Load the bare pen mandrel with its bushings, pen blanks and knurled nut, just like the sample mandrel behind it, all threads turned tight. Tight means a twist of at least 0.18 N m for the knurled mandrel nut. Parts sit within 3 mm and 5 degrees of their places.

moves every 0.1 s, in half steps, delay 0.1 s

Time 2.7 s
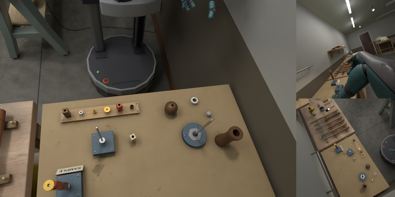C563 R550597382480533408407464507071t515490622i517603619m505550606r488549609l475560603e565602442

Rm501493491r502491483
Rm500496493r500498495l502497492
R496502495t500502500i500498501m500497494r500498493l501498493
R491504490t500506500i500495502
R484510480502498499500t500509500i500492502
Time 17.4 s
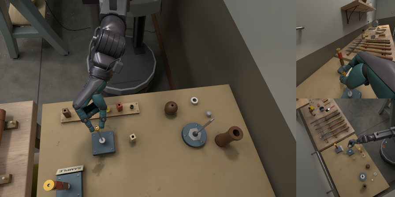C563 R476632293533566433410500456000t516537623i516564622m507533576r492529569l483531561e484607366

R498490499i500499500
Ri500498500l501500501
Ri500497500
R499500498t500499500i500498500m500501502r500500501l500500502
Ri500498500
Ri500498500
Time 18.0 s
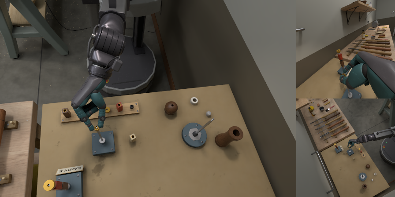C563 R476630293533566433410500456000t516537622i516561622m507533576r493529570l483530562e483605365

Rt500497500i500499500m500501505r499501503l500501502
Rt500495499i500501500m499502507r499500504l500501504
Rt499496499i499503500m499502507r499500505l500501505
Rm499502505r500501504l500501504
Ri500502500m500501503r500501503
Ri500501500r500501502l500501502
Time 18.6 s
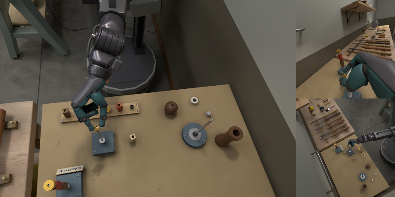C563 R476630293533566433410500456002t515532622i516563622m506536585r492530576l482532567e483605365

Rl500501504
R499498498
R499496498r500500501l500500502
Rl500500501
R500502500
R500504500m500500501
hold
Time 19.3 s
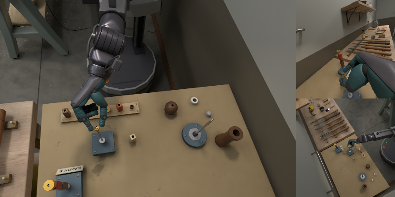C563 R476630293533567433410500456003t515532621i516563622m506536586r492531578l482532570e483605365

R499502498
hold
Ri500499500
Rt500504500i501496499
Ri501495499
hold
Rt500503500i500499500
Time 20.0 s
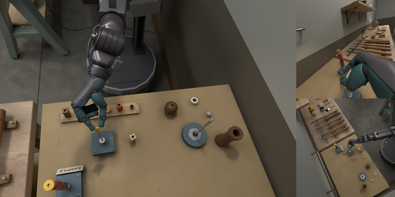C563 R476630292533566433410500456000t515535622i517559622m506536587r492531578l482532570e483605365

Rt500501500i499507501
Rt501507498i500499500m500500498r500500497l501500499
Rt501513496i501491498m500498496r500499496l501499496
Rt501516494i502485496m500498496r500499496l502499496
Rt501514495m500498496r500499496l502499496
Rt500512497m500498496r500499496l502500496
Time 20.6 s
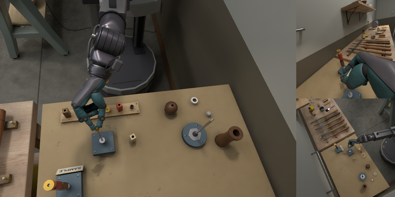C563 R476630293533566433410500456000t516541620i517557621m506535585r492530576l483531567e483605365

Rt499504499i500497499m500498496r500499496l501499496
Rt499502500i500499500m500498496r500499496l501499496
Rt498500500i500499500m501499496r500499496l500500497
Rt498499500i500501500m501499496r500499496
Rt498505500i500499500m501499496r500500498l500501501
R499506496t499509498i501496499r500501499l500501503
R501510498
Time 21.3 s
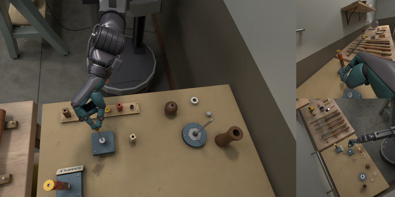C563 R476630293533566433410500456000t517542621i517555621m507534579r492529569l483531560e483605365

R499518498t499510497i501494498l500500502
R499526496t498511496i501493498m500499497r500500498
R498524494t498511497r500500497l501500499
R501526496t496509497i500496499l501500500
Rt495509497m500500499r499500499
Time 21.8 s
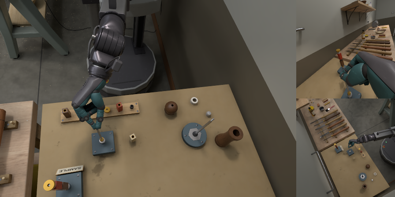C563 R476632293533566432410500456000t521545622i518553620m507534578r492530569l483531562e483607366

R503522489m500500501l500500502
Rt497510496
Rt497512495i500497499r500500499
Rt497517494i501493497m500500499r500500498l501500500
R503508489t498518493i502492497m500500498r500500497l501500499
R503512489t498520492i502491496m500499497r500500496l501500498
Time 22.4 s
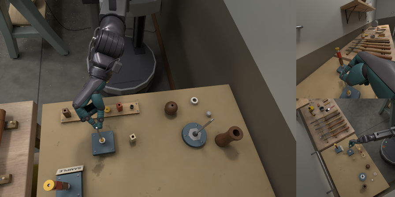C563 R476634294533566433410500456000t519542624i518550619m506533577r492529569l483531562e483609366

R503518489t498521491i502490496m500499496l501500498
R502526487t498522490i501489495m501499496r500500496l501500498
R502534487m501499496r500500496l501500498
R504546486t498519492i501492497
R503550489t498520492l501500500
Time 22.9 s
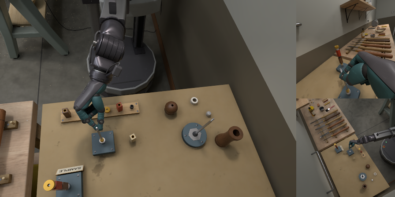C563 R475639294533566433410500456000t519542624i518550619m507533574r492529565l483531558e483612366

R503556489t498521491i502490496
R502560487t498522490i502489495m500500497
R502562487i502488495
R503564489m500500496l501500500
R505562488
